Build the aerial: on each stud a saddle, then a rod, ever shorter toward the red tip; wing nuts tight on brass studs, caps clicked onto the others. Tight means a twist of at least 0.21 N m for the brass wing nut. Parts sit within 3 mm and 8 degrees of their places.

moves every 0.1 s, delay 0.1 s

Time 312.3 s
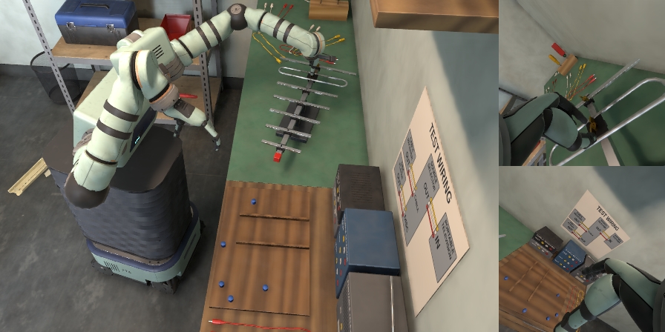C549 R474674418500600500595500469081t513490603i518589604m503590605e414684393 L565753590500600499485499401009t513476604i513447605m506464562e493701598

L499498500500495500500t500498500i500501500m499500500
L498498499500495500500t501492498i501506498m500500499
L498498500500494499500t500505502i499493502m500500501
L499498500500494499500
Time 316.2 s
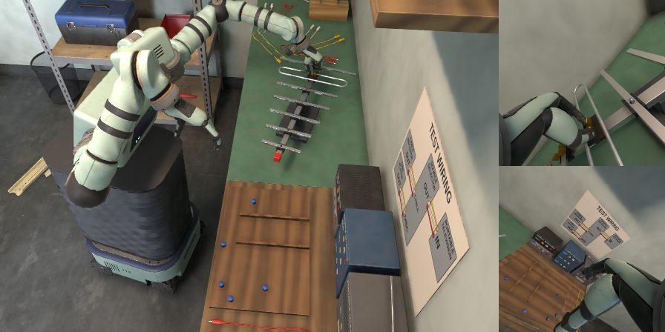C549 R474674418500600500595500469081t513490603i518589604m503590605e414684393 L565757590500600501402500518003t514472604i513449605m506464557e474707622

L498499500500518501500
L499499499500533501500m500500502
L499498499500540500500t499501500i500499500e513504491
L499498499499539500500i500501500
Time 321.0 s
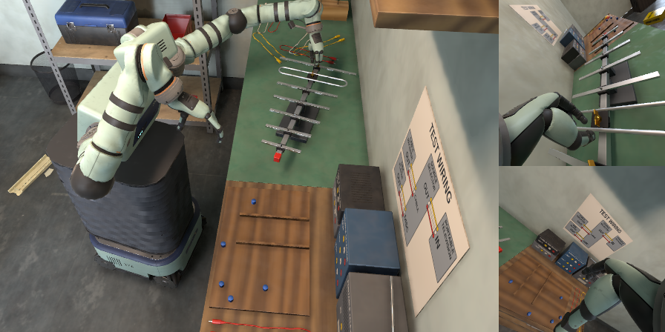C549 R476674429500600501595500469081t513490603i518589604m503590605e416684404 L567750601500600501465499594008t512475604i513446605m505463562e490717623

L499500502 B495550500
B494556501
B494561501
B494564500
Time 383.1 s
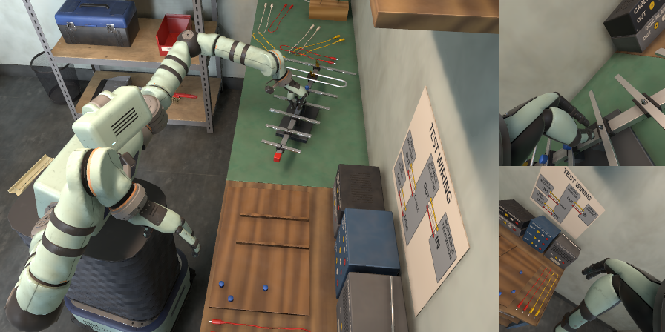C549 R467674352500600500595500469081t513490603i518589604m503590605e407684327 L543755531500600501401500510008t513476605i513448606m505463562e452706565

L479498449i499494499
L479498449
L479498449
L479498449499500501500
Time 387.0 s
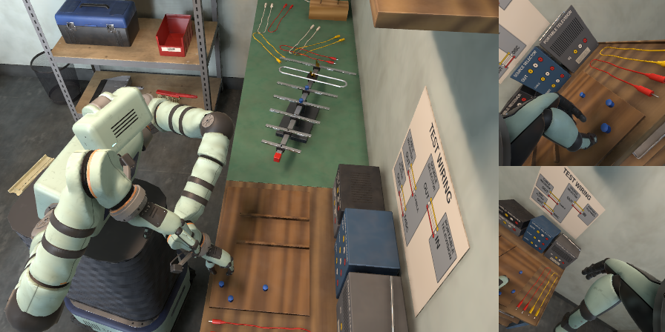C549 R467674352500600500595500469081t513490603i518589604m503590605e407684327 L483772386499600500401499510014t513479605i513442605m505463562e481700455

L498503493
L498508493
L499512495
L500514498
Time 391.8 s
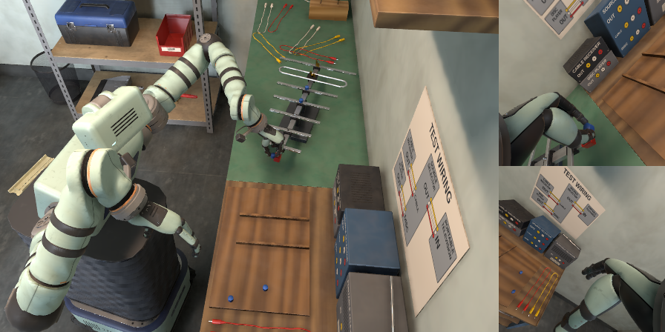C549 R467674352500600500595500469081t513490603i518589604m503590605e407684327 L523753482500600499401500511004t513473604i513450605m505462553e468702553

L519498550
L519498550
L518498550
L518499550
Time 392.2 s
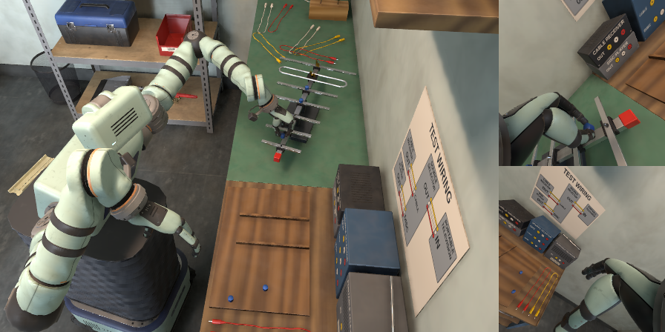C549 R467674352500600500595500469081t513490603i518589604m503590605e407684327 L532753504500600499401500510004t513473604i513450605m505462553e457705562

L519499549
L517498545
L514499539
L510501527
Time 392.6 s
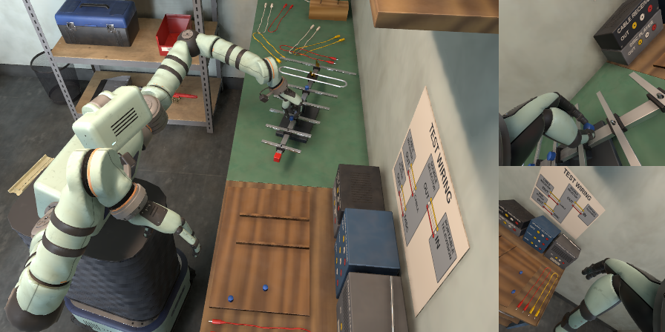C549 R467674353500600500595500469081t513490603i518589604m503590605e407684327 L541753526500600499401500511004t513473604i513450605m505462553e452706564

L505503516
L501502507
Lt501492498i501506498
L499498499501500500500t501495499i500503499m500501501
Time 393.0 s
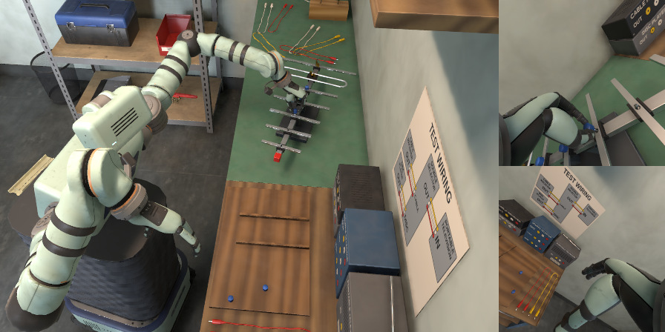C549 R467674353500600500595500469081t513490603i518589604m503590605e407684327 L544755534500600499401500511004t513473604i513450605m505462553e452706564

Lt501496499m500501502
Lm500501503
L499498500
hold
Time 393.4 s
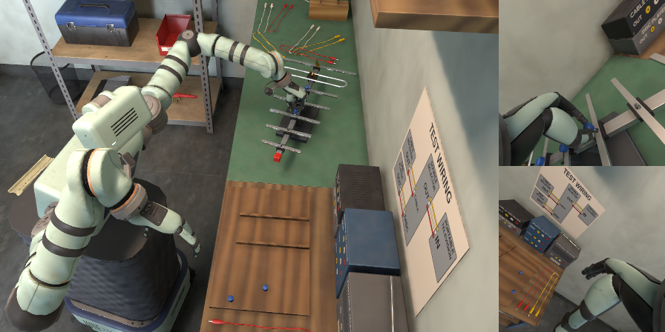C549 R467674352500600500595500469081t513490603i518589604m503590605e407684327 L544755534500600500401500511004t514472605i513449605m505463555e452706564

L499499499
L498500499500499499500
L498501499
L498501499
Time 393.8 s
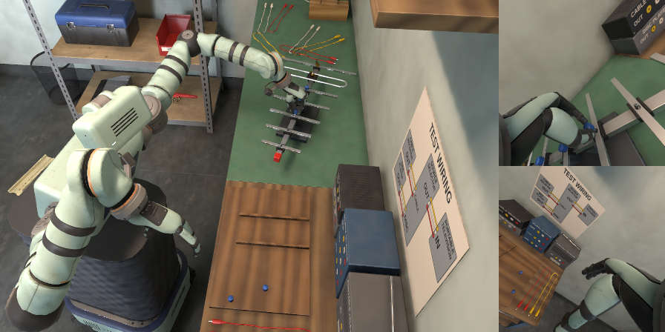C549 R467674352500600500595500469081t513490603i518589604m503590605e407684327 L544756534500600500400500510004t514472605i513449605m505463556e452706564

L498502499
L499503500
L499502500
L499502500
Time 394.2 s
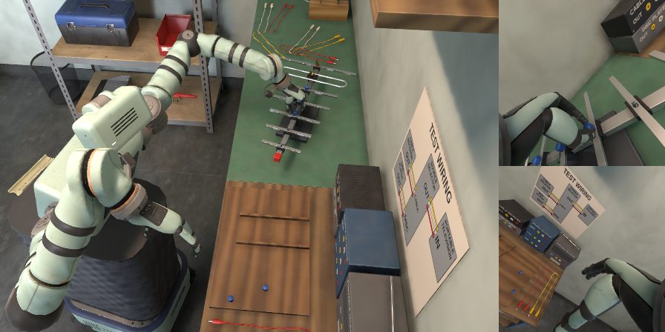C549 R467674352500600500595500469081t513490603i518589604m503590605e407684327 L544757534500600500400500510004t514472605i513449605m505463556e452706565

hold
hold
hold
hold
L499499499
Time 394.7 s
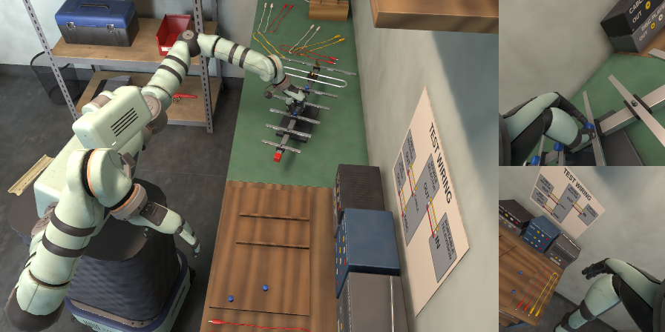C549 R467674352500600500595500469081t513490603i518589604m503590605e407684327 L544758534500600500400500510004t514473605i513449605m505463556e452706564

hold
hold
L499498499t499497499i500503499m500500501
L499498499500500501500t500499500i500501500
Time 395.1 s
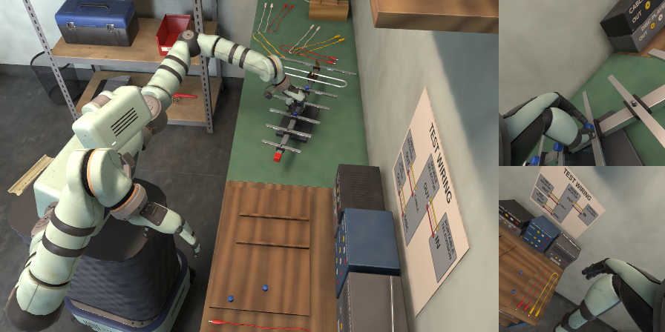C549 R467674352500600500595500469081t513490603i518589604m503590605e407684327 L544758534500600500400500510004t514472605i513449605m505463556e452706564

L499497500t500501500i500499500m500500499
L499495500t501501500i500499500m500500499
L499491499t500502500i500498500
L498488499t500503500i500497500
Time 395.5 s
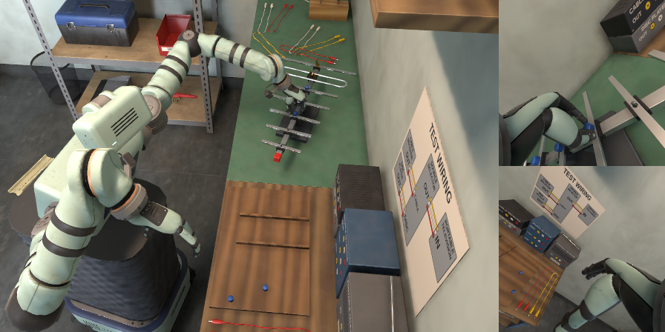C549 R467674353500600500595500469081t513490603i518589604m503590605e407684327 L544757534499600500400499510006t514474605i513447605m505463556e452706564

L498490499t500505500i500496500m500500501
L499494499m500499503
L500496499t499502500
Lt499501500m500499503
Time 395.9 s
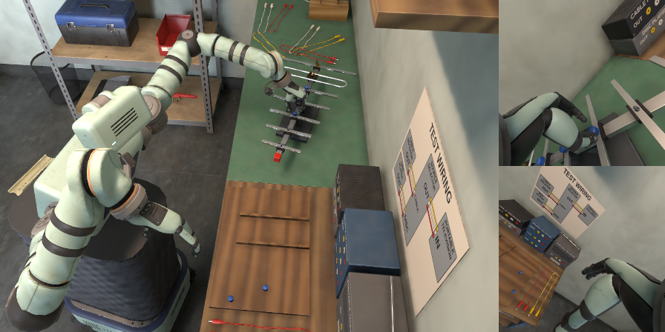C549 R467674352500600500595500469081t513490603i518589604m503590605e407684327 L544754534500600500400499510013t514478605i513443605m505463558e452706564

Lm500500502
Lt500496500i500503500m500501504
Lt500494500i500505500
Li500505500
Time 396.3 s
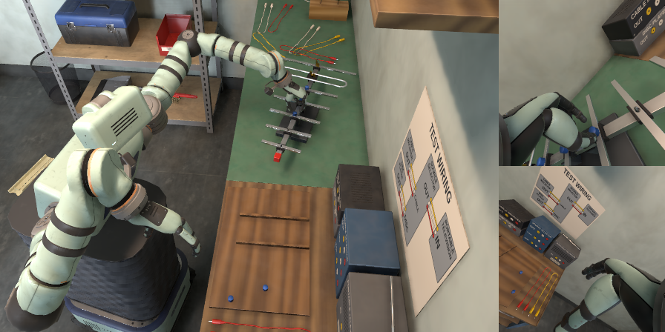C549 R467674352500600500595500469081t513490603i518589604m503590605e407684327 L544754533499600500400499510011t513477605i513444605m506463561e452706564

Lt499495500i500505500
Lt499495500i500505500
Lt500495500i501506500
Lt500495500i501506500
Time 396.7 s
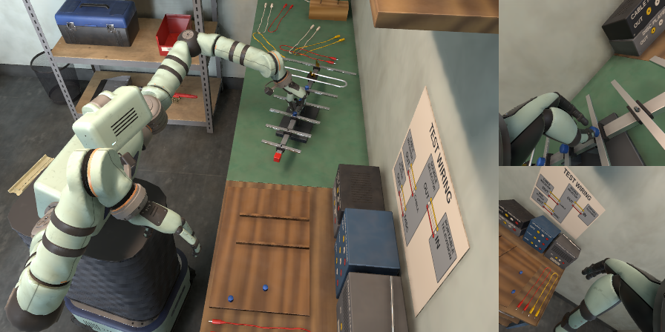C549 R467674352500600500595500469081t513490603i518589604m503590605e407684327 L544754534499600500400499510000t513470605i513451606m506463563e452706564

Lt500495500i501506500
Lt500495499i500505499
Lt501491497i502510497m500500499
L498499500t502480491i504520490m500500497
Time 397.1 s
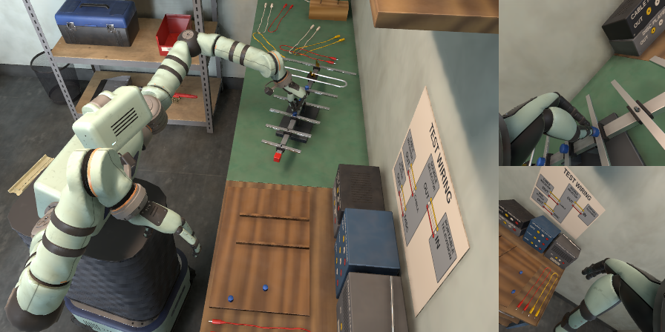C549 R467674352500600500595500469081t513490603i518589604m503590605e407684327 L544754534499600500400499510000t513466605i514456606m506463563e452706564

Lt501487495i502514494
L499499499t501496499i500505498m500500497
L499500499t501498499i498502499m500500497
L499501500i497502499
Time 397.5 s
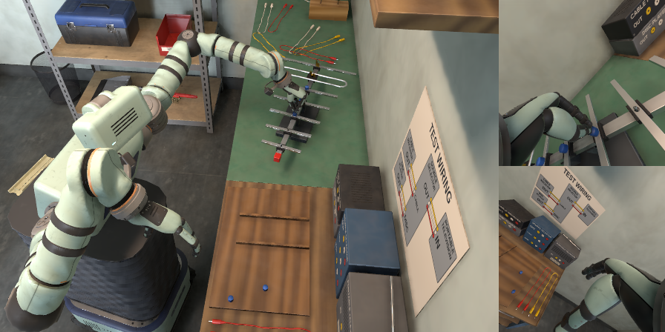C549 R467674353500600500595500469081t513490603i518589604m503590605e407684327 L544754533499600500400499510000t512464604i516458605m506463559e452706564

L499502500m500500498
L499503500
L499503499i501503499
L499504500t502494498i501506498m500500501
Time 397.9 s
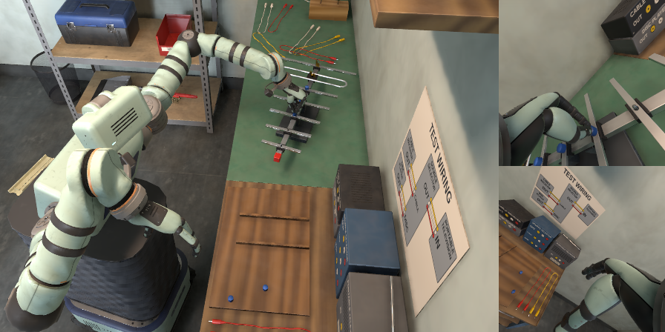C549 R467674352500600500595500469081t513490603i518589604m503590605e407684327 L544756533500600500400500510000t511465604i515457605m506463557e452706564

L499504500
L499504500t502494498m500500502
Li501507497
Lt502493498
hold
Li500508497
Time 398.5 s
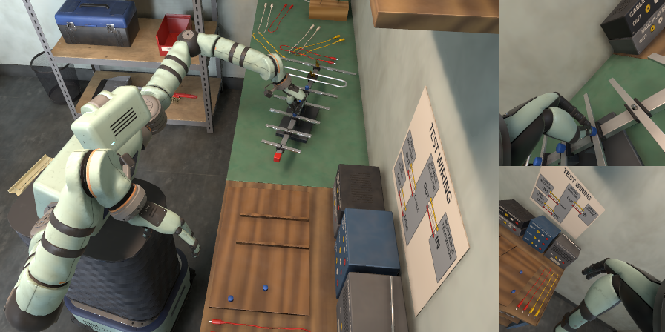C549 R467674352500600500595500469081t513490603i518589604m503590605e407684327 L544756533500600500400500510000t512465604i515457605m506463559e453706564

L499503500
L499500501
L499496500499500500500
L497495496499501500500
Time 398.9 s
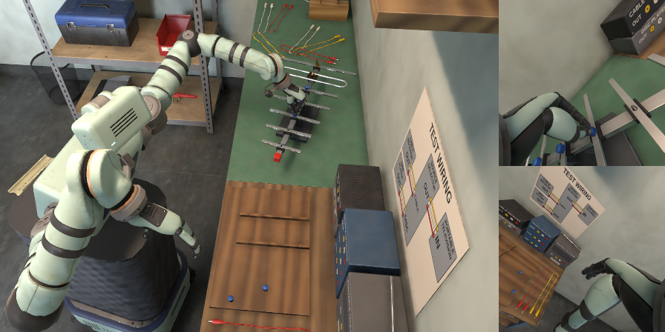C549 R467674352500600500595500469081t513490603i518589604m503590605e407684327 L544756533500600500400500510000t511465604i514457605m506463559e453706564

L494496488i501507498m500500501
L491497475500502500500t502499499i500502499
L488497464500504500500t502508500i499492500m500500503
L485498455500504500500t502514500i499486500
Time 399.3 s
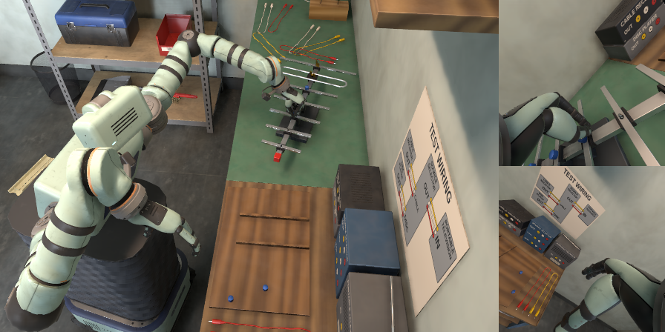C549 R467674353500600500595500469081t513490603i518589604m503590605e407684327 L542755525500600500401500513000t511466604i514457605m506463560e453706564

L483498450500505500500i498483501m500500502
L482498448500505500500i499490500
L482498449499505500500
L483498449499505500500
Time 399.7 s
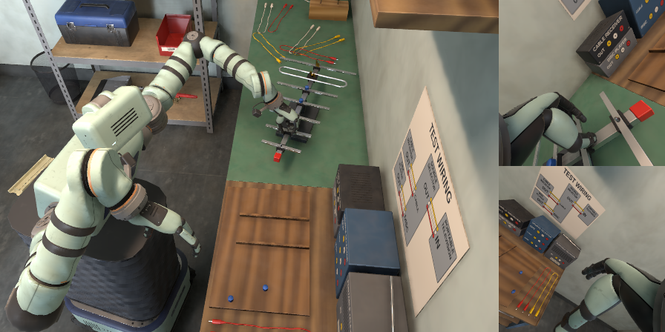C549 R467674352500600500595500469081t513490603i518589604m503590605e407684327 L534755504500600500402500519013t513478604i512442606m506463562e457706562

L483498449500505500500
L482498448500505500500e528496479
L482498448499505500500e528494476
L482497449499505501500
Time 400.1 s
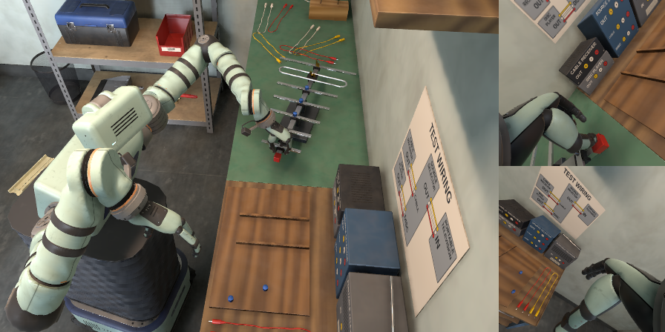C549 R467674352500600500595500469081t513490603i518589604m503590605e407684327 L526755478500600500404500527014t513479604i513442605m506463562e470704552

L482499449500505501500
L483502449500506500500
L483505449499506500500
L483506449499505500500
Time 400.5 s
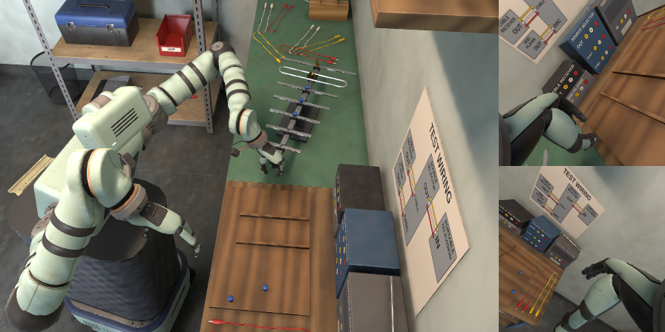C549 R467674352500600500595500469081t513490603i518589604m503590605e407684327 L519756458500600500406500534014t513479604i513442605m506463562e480703542

L483507450500505500500
L482507450500505500500
L482507450499505500500e518501452
L483508450499505499500e514500451
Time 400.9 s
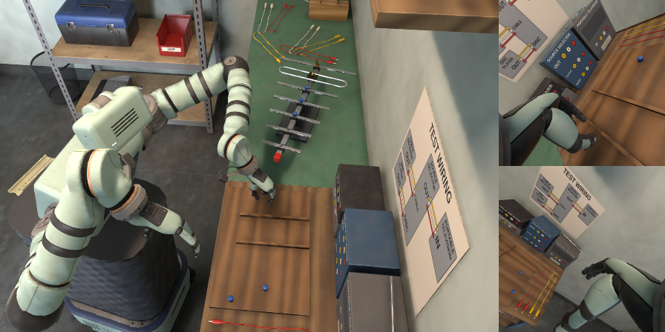C549 R467674352500600500595500469081t513490603i518589604m503590605e407684327 L512760436499600501409499541014t513479604i513442605m506463562e491703522

L483507450499505499500e511504450
L483507450499505500500
L483508450499505500500
L483508450499505500500
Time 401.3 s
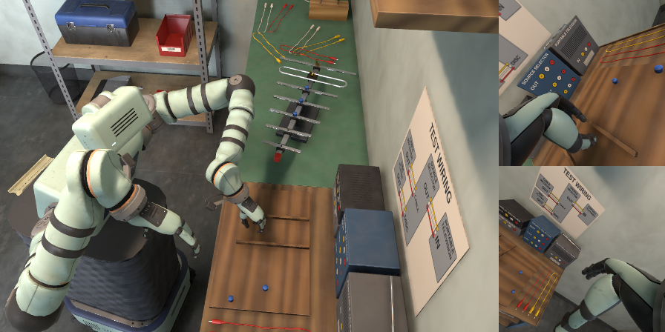C549 R467674352500600500595500469081t513490603i518589604m503590605e407684327 L504764413499600500412499548014t513479604i513442605m506463562e495703500

L483507451499505500500
L483507451499505499500
L484507451499505499500
L485507455499505500500
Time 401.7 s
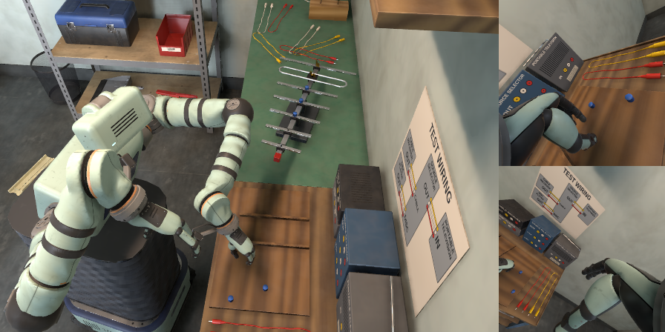C549 R467674352500600500595500469081t513490603i518589604m503590605e407684327 L496768388500600501416499555014t513479604i513442605m506463562e493709472

L487507462498504500500
L491506474
L495505485499502499500
L498502494
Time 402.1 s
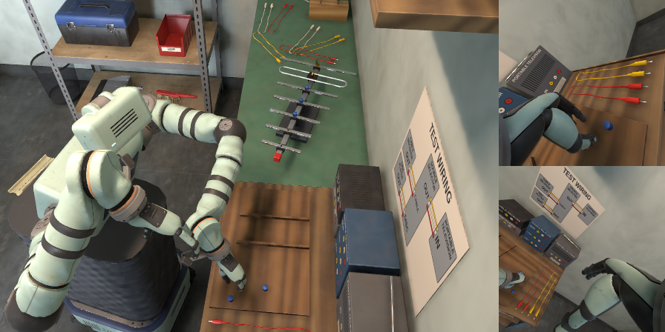C549 R467674352500600500595500469081t513490603i518589604m503590605e407684327 L492771375499600500418499558014t513479604i513442605m506463562e489712462

hold
hold
hold
hold
hold
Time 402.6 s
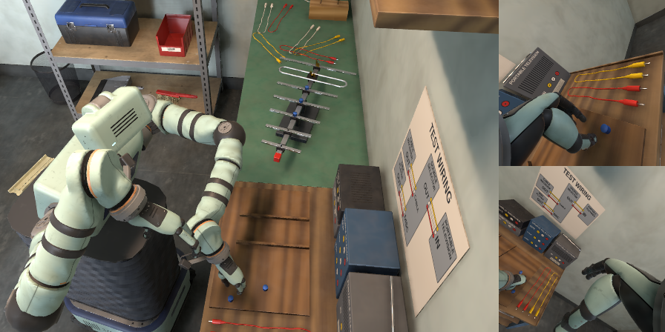C549 R467674352500600500595500469081t513490603i518589604m503590605e407684327 L492772374500600500419500559014t513479604i513442605m506463562e488713461

L500499502
hold
L500498502
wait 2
L497501498
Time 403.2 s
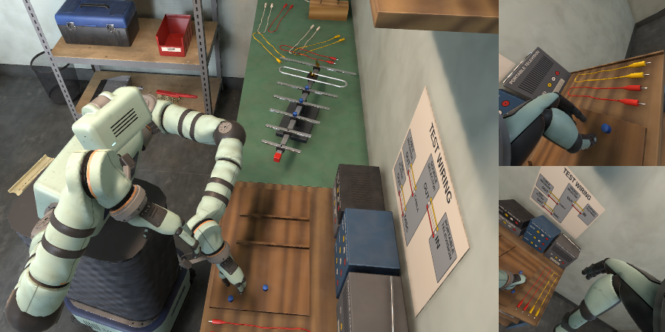C549 R467674352500600500595500469081t513490603i518589604m503590605e407684327 L492772375500600500419500559014t513479604i513442605m506463562e489714461

L495504495
L494508495
L496511496500499500500
L497513498
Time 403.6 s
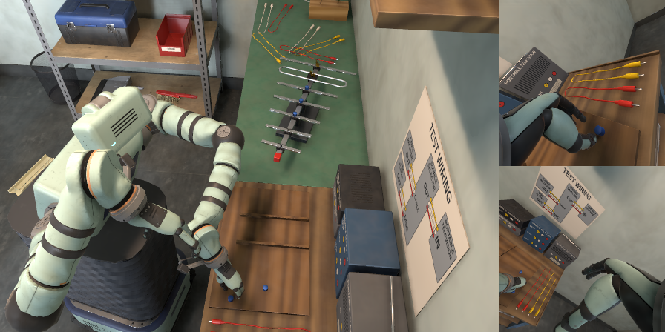C549 R467674352500600500595500469081t513490603i518589604m503590605e407684327 L490775372500600500419500559014t513479604i513442605m506463562e487715459

L498513501
L500510502
L500505501
L499501501
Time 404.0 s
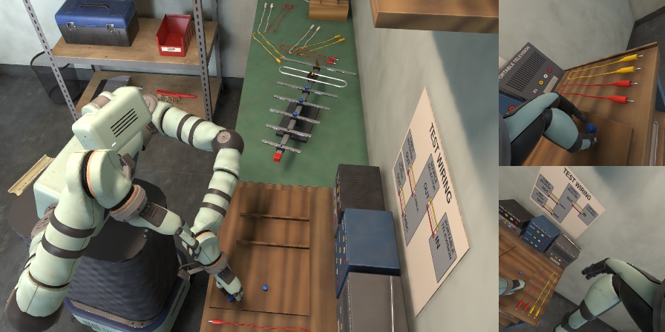C549 R467674352500600500595500469081t513490603i518589604m503590605e407684327 L490781372500600500419500558014t513479604i513442605m506463562e487719457

hold
hold
Lt500499501i500504500
L499499501t499496501i500506500
Lt500496500
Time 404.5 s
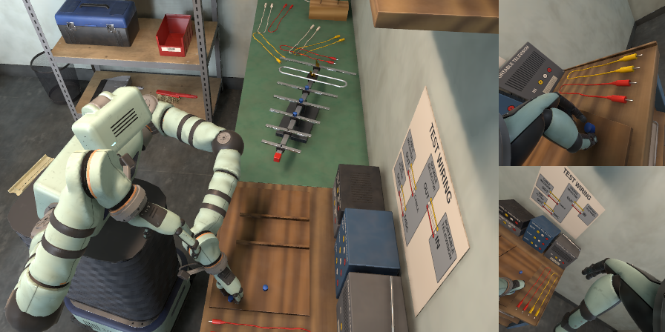C549 R467674352500600500595500469081t513490603i518589604m503590605e407684327 L490781372500600500419500558013t513479605i513444606m506463562e487719457

Lt500494500i501506500
Lt500495500i501506500
Lt500495500i501506500
Lt500497499i500504499
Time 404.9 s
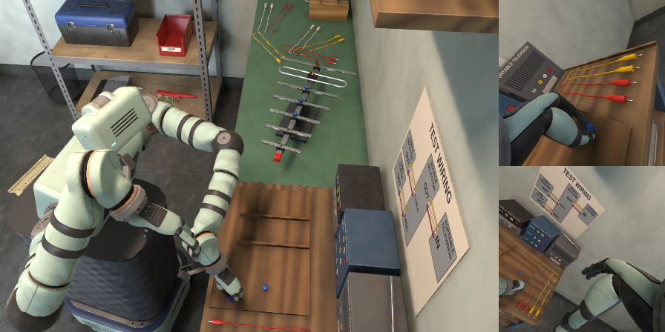C549 R467674352500600500595500469081t513490603i518589604m503590605e407684327 L490781372500600500419500558005t513474605i513449606m506463562e487719457

Lt501493498i501507497m500500498
Lt501491497i502509496m500500497
Lt501489497i502509497
Lt501490497i501509497m500500497
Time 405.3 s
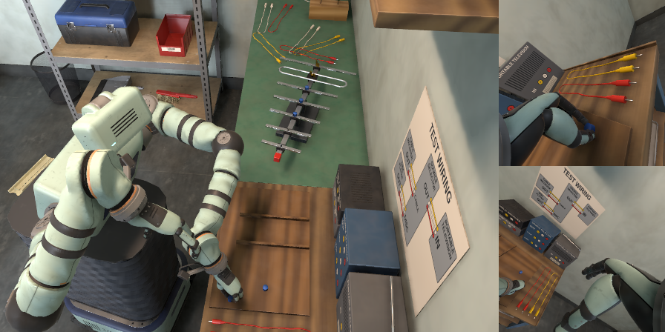C549 R467674352500600500595500469081t513490603i518589604m503590605e407684327 L490781372500600500419500558004t513473605i514451605m506463560e487719457

hold
Li501510497m500500497
hold
hold
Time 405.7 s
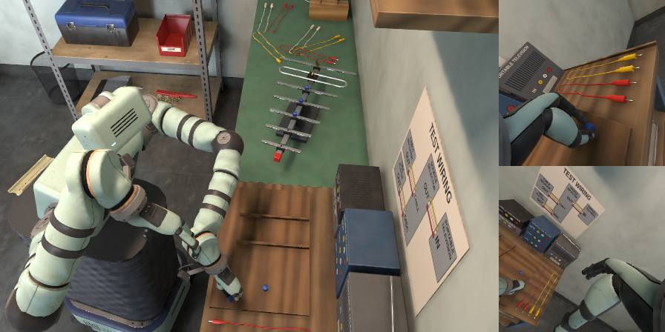C549 R467674352500600500595500469081t513490603i518589604m503590605e407684327 L490781372500600500419500558004t513473604i513450606m506463557e487719457

L501495507m500500498
L503490513
L507482524e510485522
L510475534m500499498
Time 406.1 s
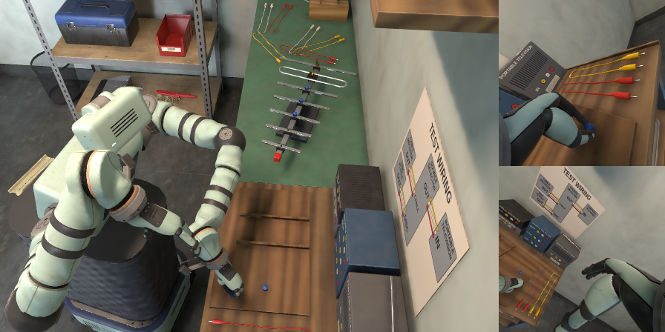C549 R467674352500600500595500469081t513490603i518589604m503590605e407684327 L492777377500600500419500558004t513473605i513450606m506463555e490716463

L512472541
L513471545
L514471547
L514471547
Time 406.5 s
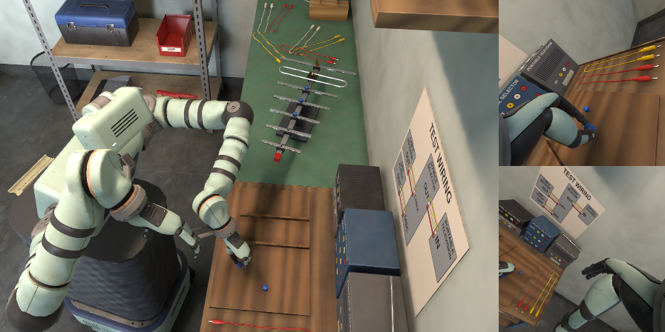C549 R467674352500600500595500469081t513490603i518589604m503590605e407684327 L497767393500600499419501558004t513473605i513450606m506462553e494709477

L514471546
L515474547
L515479550
L516485552
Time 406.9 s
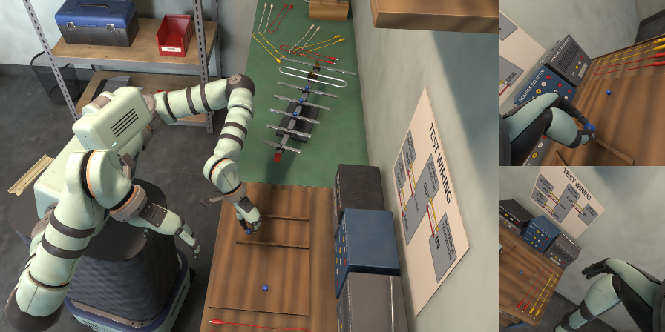C549 R467674352500600500595500469081t513490603i518589604m503590605e407684327 L504756414500600499419501558004t513473604i513450606m506462553e495702499

L516491552
L516496552
L516499553
L516499554
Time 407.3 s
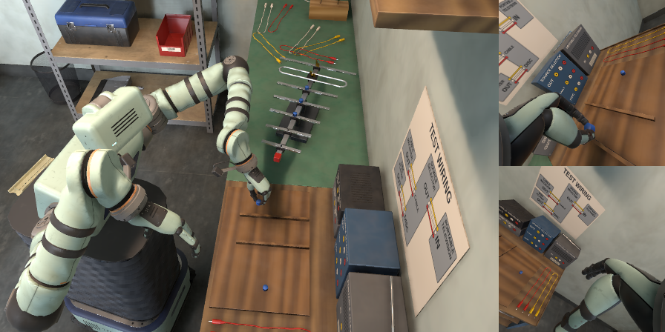C549 R467674352500600500595500469081t513490603i518589604m503590605e407684327 L511753436500600499419500558004t513473604i513450606m506462553e491703522

L516498553
L516498552
L516499552
L516499552
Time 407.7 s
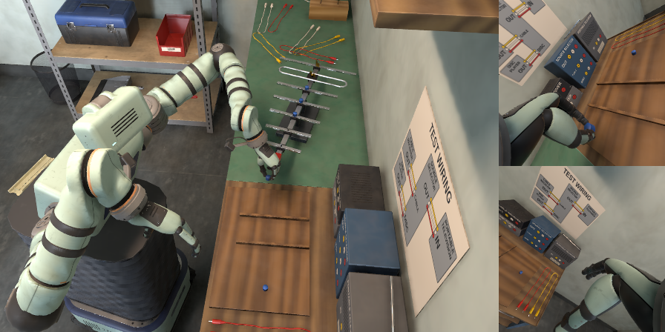C549 R467674352500600500595500469081t513490603i518589604m503590605e407684327 L519753459500600499419500558004t513473604i513450606m506462553e480706543

L516498551
L516498551
L515499552
L515499552
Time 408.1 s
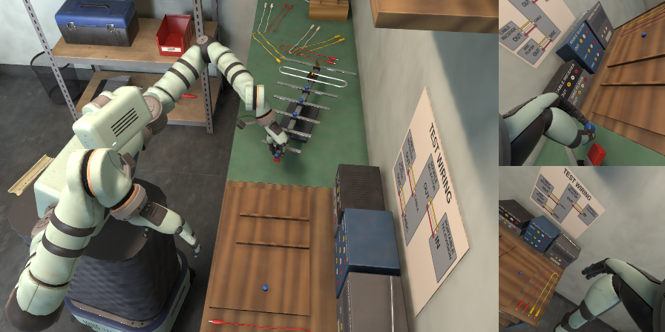C549 R467674352500600500595500469081t513490603i518589604m503590605e407684327 L526753482500600499419500558004t513473604i513450606m506462553e467706556

L516498551
L516498550
L514499546
L512500540
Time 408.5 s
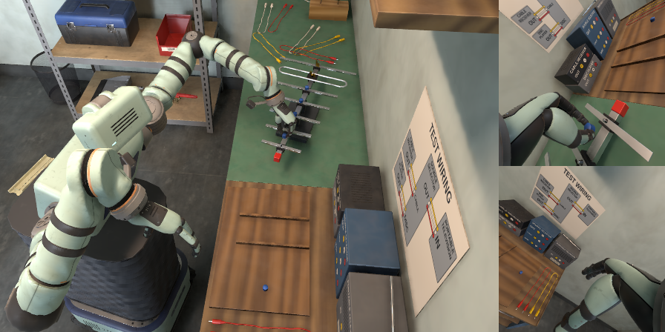C549 R467674352500600500595500469081t513490603i518589604m503590605e407684327 L534753505500600499419500558004t513473604i513450606m506462553e457706562

L508501529
L504503517
L501502507
hold
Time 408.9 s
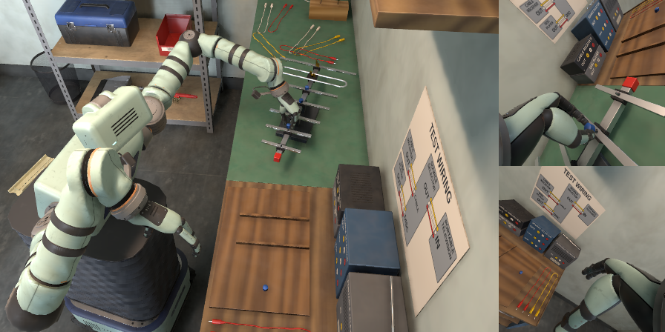C549 R467674353500600500595500469081t513490603i518589604m503590605e407684327 L537755516500600499419500558004t513473604i513450606m506462553e454706563

hold
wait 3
L499498498
hold
hold
